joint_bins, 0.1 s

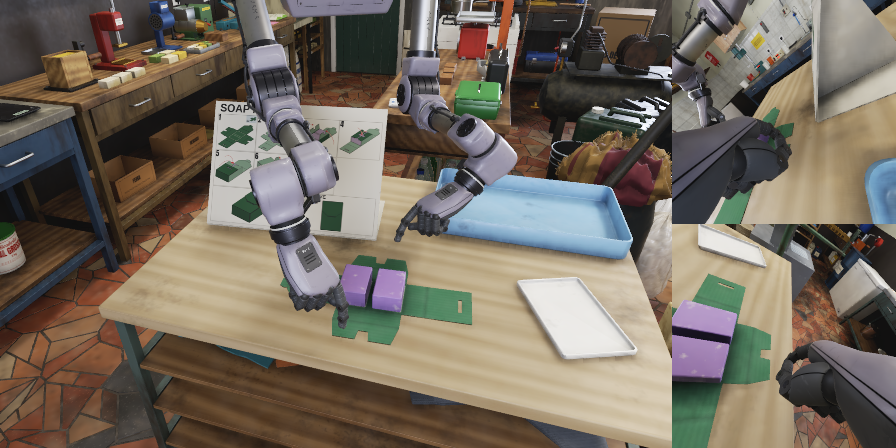R joints 35 -6 53 7 -70 -32, 607 -190 926, -22 -14 -97, 81 53 -26, 0, tips 33 78 95, 26 110 121, 5 40 64, -11 37 59, -27 36 55. L joints 7 -6 89 39 -89 -86, 433 98 899, 7 -14 -99, -5 99 -14, 0, tips 33 -80 95, 26 -110 121, 5 -40 64, -11 -38 59, -27 -36 55. Torso joints 631. Base. Camera 1217 -286 1467, -83 19 -53, 23 97 -1

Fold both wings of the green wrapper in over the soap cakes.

129 128 119 129 136 127 0 128 128 128 128 128 128 128 128 128 128 128 128 128 128 128 130 129 118 129 134 123 0 128 128 128 128 128 128 128 128 128 128 128 128 128 128 128 128 128 128 128
